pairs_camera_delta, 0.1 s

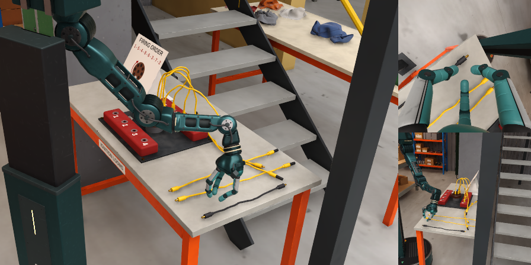R 57 211 1660, -41 88 26, -83 -47 31, 29, tips 0 -23 152, 20 12 152, -19 11 152. Base. Camera 1952, 6 -87 -50

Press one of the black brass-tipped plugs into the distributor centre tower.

position x=-7 y=+16 z=+4 rotation rx=-0.5 ry=-1.2 rz=+0.4 grip=+1 thumb thumb_x=+0 thumb_y=+0 thumb_z=+1 index index_x=+0 index_y=+0 index_z=+0 middle middle_x=+0 middle_y=+0 middle_z=+0
